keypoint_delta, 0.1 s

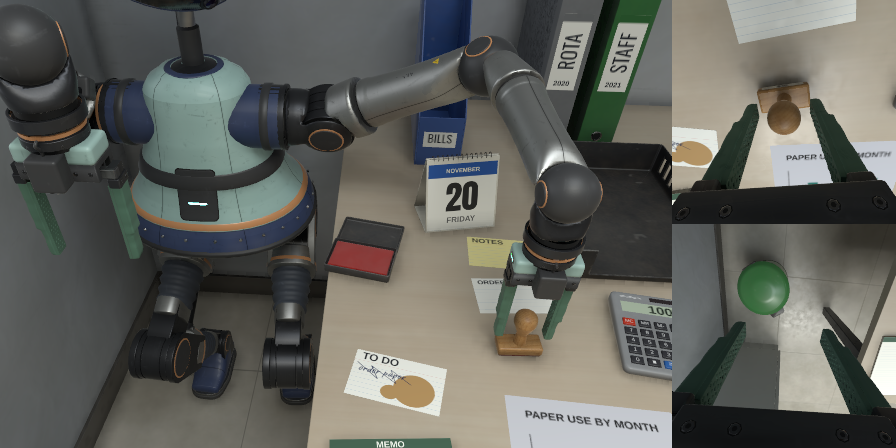R -272 408 476, 0 100 0, 100 0 -8, 80. L 259 588 510, 0 100 1, 100 0 -9, 55. Camera 636, 0 62 78, 100 0 0

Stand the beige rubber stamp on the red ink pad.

R500500500 L500500500460500504540500496
